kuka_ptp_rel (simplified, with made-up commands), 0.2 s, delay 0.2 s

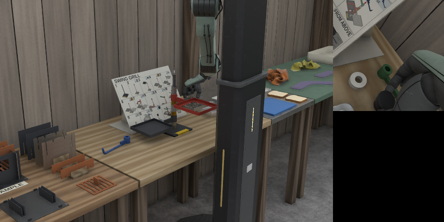R joints 63 32 51 39 -82 -92, 459 -447 47, 3 1 -100, 91 41 3, 20, tips 19 28 148, 21 81 150, 8 54 76, -13 51 67. Torso joints 710. Base. Camera -1036 1687 887, 58 -74 -33, -79 -62 0

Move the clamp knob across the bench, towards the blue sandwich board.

PTP_REL {A1 3.46, A2 -1.88, A3 6.53, A4 0.06, A5 -5.81, A6 0.26}
GRIP(4.4)
